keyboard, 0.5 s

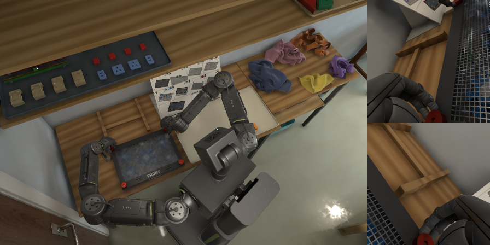R -45 1312 657, 0 100 -2, -66 1 75, 19, tips 13 24 104, 20 54 105, 5 56 105, -8 35 48, -18 34 43. L -329 1310 533, -1 100 -1, -41 -2 -91, 19, tips 13 -23 104, 20 -56 105, 6 -55 105, -8 -35 48, -18 -34 43. Base. Camera 1362, 4 88 47, 100 -4 0

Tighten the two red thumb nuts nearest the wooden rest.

R> a1 e35 x15 thumb 0 5 -2 index 0 -3 -1 middle 0 -2 0 ring 0 1 -1 little -1 2 -1 L> e31 x16 thumb 1 -5 -2 index 0 3 -1 middle -1 2 -2 little 0 -1 0
